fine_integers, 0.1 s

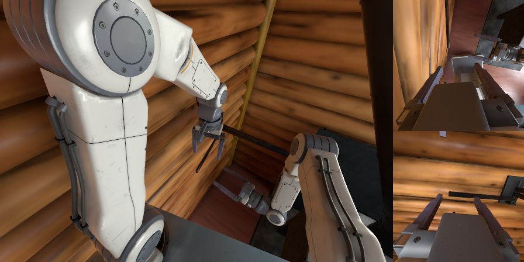R 619 62 995, 31 95 3, 95 -31 0, 80. L 593 132 1158, 0 0 -100, 0 -100 0, 80. Camera 238 50 1596, 70 24 -67, 34 -94 1
61910,6216,99501,-14085,-10275,-14562,8000,59322,13191,115845,31383,24,53,8000

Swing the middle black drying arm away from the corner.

63824,-405,99585,-14302,-9639,-15366,8000,59326,13192,115844,31403,21,38,8000
